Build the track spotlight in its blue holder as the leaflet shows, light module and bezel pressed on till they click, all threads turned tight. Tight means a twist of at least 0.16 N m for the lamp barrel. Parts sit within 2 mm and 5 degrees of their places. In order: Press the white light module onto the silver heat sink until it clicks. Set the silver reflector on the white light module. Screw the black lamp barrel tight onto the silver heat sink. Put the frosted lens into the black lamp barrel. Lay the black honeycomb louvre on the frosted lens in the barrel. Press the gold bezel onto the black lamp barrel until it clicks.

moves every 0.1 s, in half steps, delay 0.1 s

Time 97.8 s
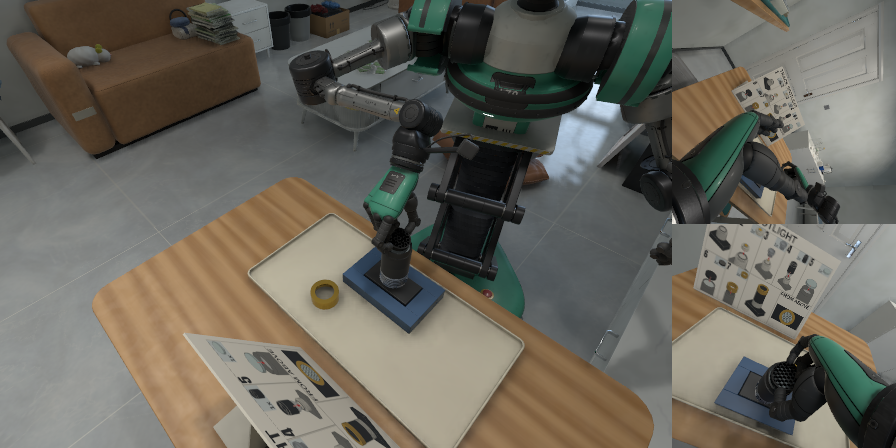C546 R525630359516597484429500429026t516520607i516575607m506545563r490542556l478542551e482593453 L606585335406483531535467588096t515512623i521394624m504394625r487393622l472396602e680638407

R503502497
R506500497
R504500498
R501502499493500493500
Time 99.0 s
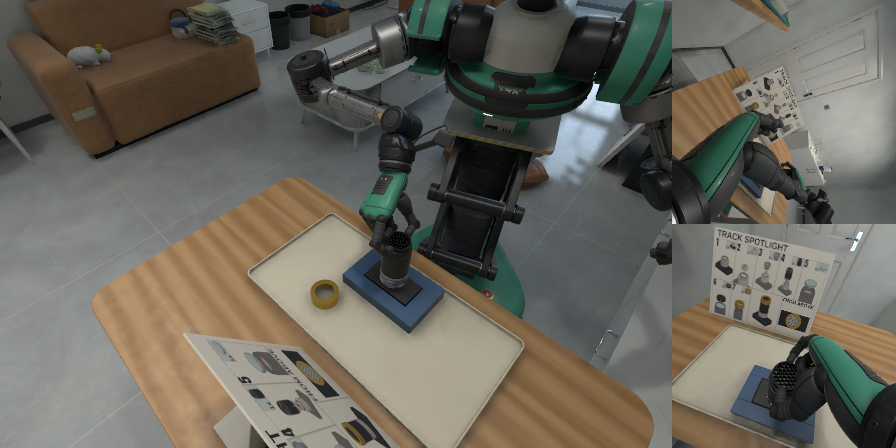C546 R526631359533588466429499429026t516520606i516575607m506545563r490542556l478542551e479597464 L606585335407483531535467588096t515512623i521394624m504394625r487393622l472396602e680638407

Rt501506499i501494498r500501500
R500504500t500502500i500498500r500501500
Rt500499500i500501500r500499500
Ri500501500r500499500
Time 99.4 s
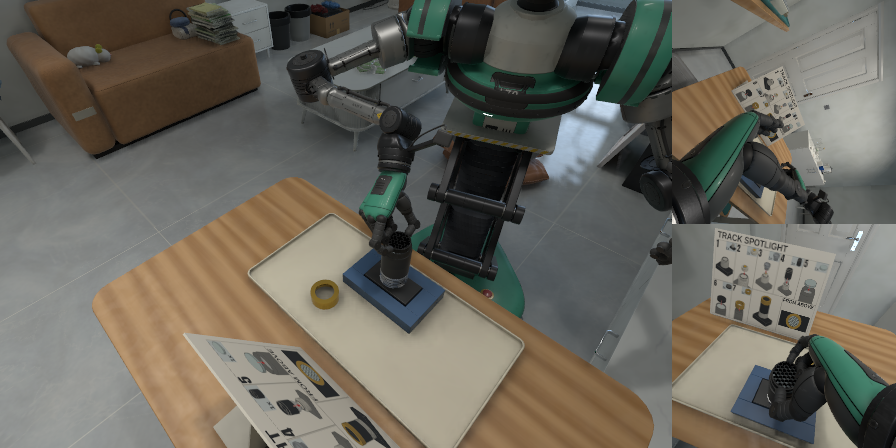C546 R526631359533588466429499429026t516519606i517575607m506545563r490543556l478542551e479597464 L606585335407483531535467588096t515512623i521394624m504394625r487393622l472396602e680638407

Rt499498501i500502500
R500500500t499497502i499503501
R494488503t499495503i499504503
R485476508i499502502
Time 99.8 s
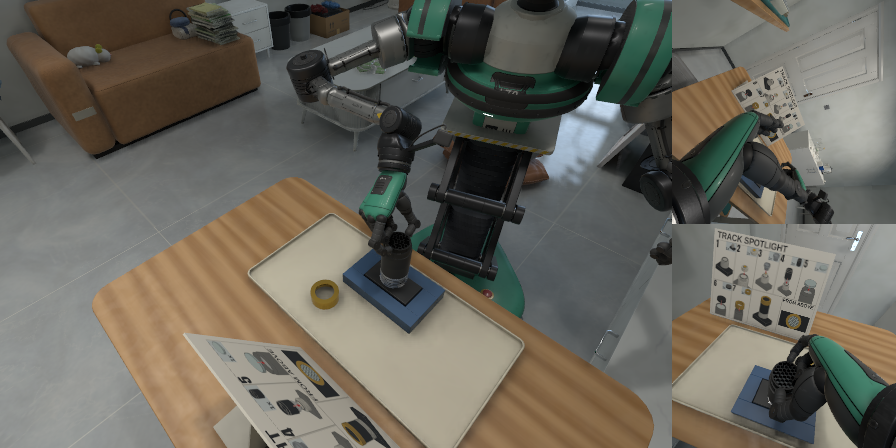C546 R526630359533588467429500429031t516517608i516579608m506545563r490542556l478542551e479596464 L606585335406483531535467588096t515512623i521394624m504394625r487393622l472396602e680638407

R469462507t499492509i499506509m500499504r500500503l500499503e489474517
R456458506t500491513i500511516m500498507r500499504
R441458502t500486514i500512514m500498507r500497504l501498506
R435462499t500483508i500514507m500500507r500499506l500499504
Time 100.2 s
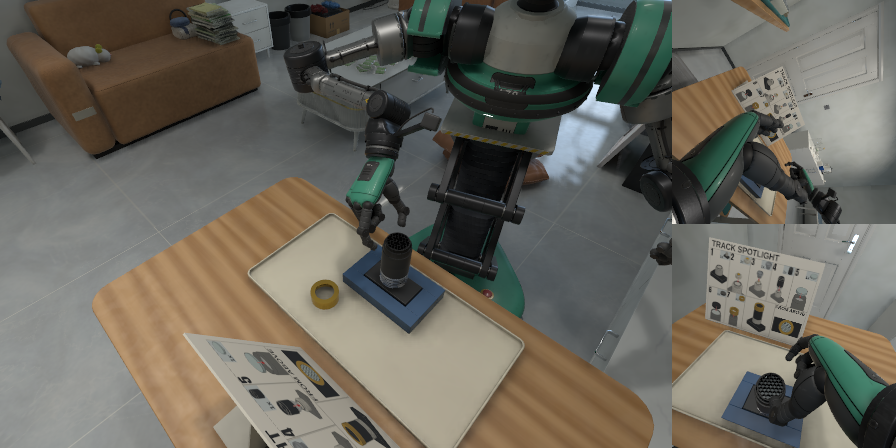C546 R517622360533588467429499429048t515505621i515592624m506543569r490540560l478540554e477591469 L606585335407483531535467588096t515512623i521394624m504394625r487393622l472396602e680638407

R446470499t503485502i501511500l500500503
R463478498t500489499i500510498m500500503l500500502
R482488499m500500502r500500502
Rl501500501
